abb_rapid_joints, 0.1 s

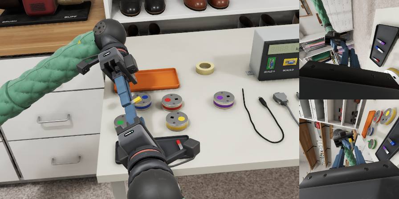R joints 84 -4 -90 101 -108 2 -102, 468 528 162, -25 97 -1, 40 9 -91, 31. L joints -33 58 61 117 -44 89 11, 443 593 151, 29 -88 -39, 27 46 -84, 7. Torso joints 444. Camera 552 13 585, -8 80 -59, 100 6 -5
T_ROB_R: MoveAbsJ [84.4,-3.7,-90.0,101.1,-107.6,2.0,-102.2], vmax, fine, tool0;
T_ROB_R: g_MoveTo 31.0;
T_ROB_L: MoveAbsJ [-32.8,58.3,60.8,116.6,-43.7,88.9,10.7], vmax, fine, tool0;
T_ROB_L: g_MoveTo 6.8;
Set_torso [443.7];

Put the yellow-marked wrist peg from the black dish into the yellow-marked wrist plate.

T_ROB_R: MoveAbsJ [90.3,-6.0,-95.5,98.8,-103.7,-11.7,-101.3], vmax, fine, tool0;
T_ROB_L: MoveAbsJ [-31.3,58.1,60.8,115.5,-36.6,90.7,11.1], vmax, fine, tool0;
T_ROB_L: g_MoveTo 0.3;
Set_torso [432.5];
